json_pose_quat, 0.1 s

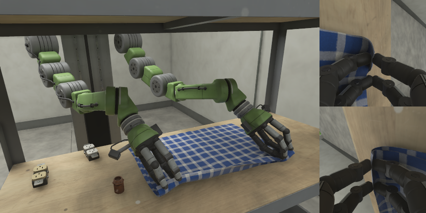R 802 100 991, 72 30 -62, -68 12 -73, 0, tips 19 -7 145, 18 6 146, -18 8 147, -18 -6 149. L 810 467 981, 70 35 -62, 67 -2 74, 0, tips 18 6 145, 18 -9 146, -18 -4 147, -18 4 147. Camera 1174 -61 1298, -89 34 -30, 37 93 -4
{"right": {"position": [0.802, 0.100, 0.991], "rotation": [0.400, -0.640, 0.634, -0.169], "gripper": 0.000, "thumb": [0.019, -0.007, 0.145], "index": [0.018, 0.006, 0.146], "middle": [-0.018, 0.008, 0.147], "ring": [-0.018, -0.006, 0.149]}, "left": {"position": [0.810, 0.467, 0.981], "rotation": [0.168, 0.592, 0.679, 0.401], "gripper": 0.000, "thumb": [0.018, 0.006, 0.145], "index": [0.018, -0.009, 0.146], "middle": [-0.018, -0.004, 0.147], "ring": [-0.018, 0.004, 0.147]}}

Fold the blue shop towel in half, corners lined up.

{"right": {"position": [0.804, 0.099, 0.992], "rotation": [0.401, -0.639, 0.634, -0.170], "thumb": [0.018, 0.023, 0.124], "index": [0.018, -0.038, 0.110], "middle": [-0.018, -0.039, 0.109], "ring": [-0.018, 0.043, 0.107]}, "left": {"position": [0.811, 0.467, 0.981], "rotation": [0.170, 0.590, 0.677, 0.405], "thumb": [0.018, -0.025, 0.124], "index": [0.018, 0.033, 0.113], "middle": [-0.018, 0.042, 0.108], "ring": [-0.018, -0.039, 0.108]}}
